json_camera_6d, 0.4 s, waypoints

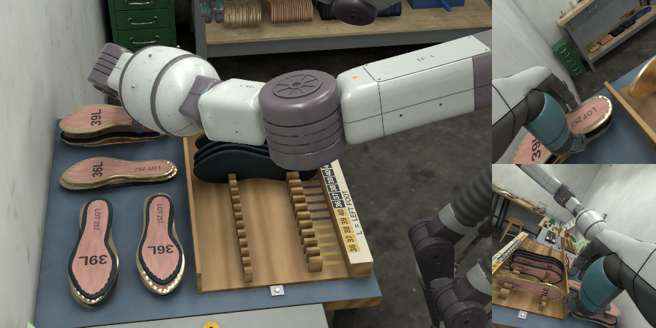R -66 -334 1565, 4 97 25, -7 25 -96, 37, tips 21 29 153, 30 86 155, 6 87 154. L -235 -113 1544, -3 65 76, 9 75 -65, 51, tips 22 -21 153, 29 -92 154, 5 -93 154. Base. Camera 993, 1 -75 -66
{"right": {"position": [-0.066, -0.334, 1.565], "rotation": [0.996, -0.024, -0.082, -0.073, 0.254, -0.964], "gripper": 0.037, "thumb": [0.021, 0.029, 0.153], "index": [0.030, 0.086, 0.155], "middle": [0.006, 0.087, 0.154]}, "left": {"position": [-0.235, -0.113, 1.544], "rotation": [0.996, -0.045, 0.078, 0.085, 0.754, -0.651], "gripper": 0.051, "thumb": [0.022, -0.021, 0.153], "index": [0.029, -0.092, 0.154], "middle": [0.005, -0.093, 0.154]}, "base": [0.000, 0.000, 0.000]}

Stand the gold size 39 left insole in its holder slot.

{"right": {"position": [-0.171, -0.259, 1.456], "rotation": [0.999, -0.034, 0.028, 0.030, 0.047, -0.998], "gripper": 0.037, "thumb": [0.022, 0.029, 0.153], "index": [0.030, 0.086, 0.154], "middle": [0.006, 0.087, 0.154]}, "left": {"position": [-0.173, -0.113, 1.428], "rotation": [0.995, -0.055, 0.086, 0.074, 0.970, -0.231], "gripper": 0.036, "thumb": [0.023, -0.044, 0.149], "index": [0.029, -0.078, 0.152], "middle": [0.006, -0.085, 0.152]}, "base": [0.000, 0.000, 0.000]}
